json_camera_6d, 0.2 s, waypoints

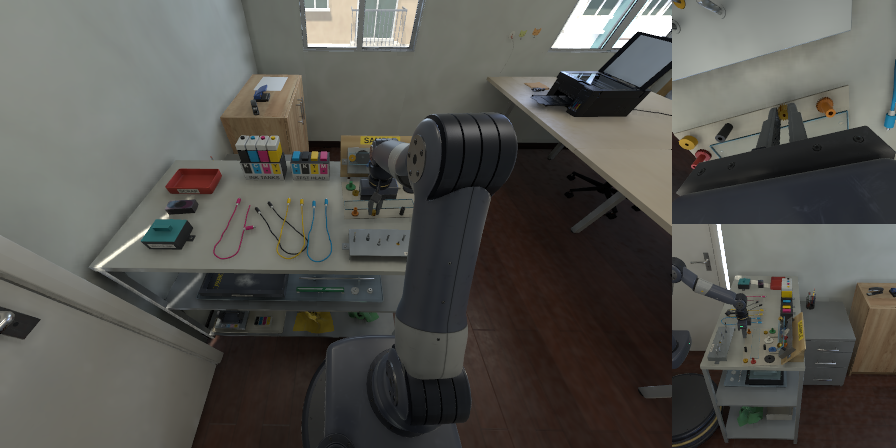R 129 -45 762, 0 64 77, -100 3 -3, 14. Base. Head 0 50. Camera 594, 0 -64 -77
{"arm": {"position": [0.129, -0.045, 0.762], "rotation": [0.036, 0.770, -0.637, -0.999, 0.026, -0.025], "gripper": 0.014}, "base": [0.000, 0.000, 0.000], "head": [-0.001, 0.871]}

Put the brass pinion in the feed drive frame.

{"arm": {"position": [0.147, -0.028, 0.722], "rotation": [-0.025, 0.769, -0.638, -1.000, -0.021, 0.014], "gripper": 0.000}, "base": [0.000, 0.000, 0.000], "head": [0.000, 0.871]}
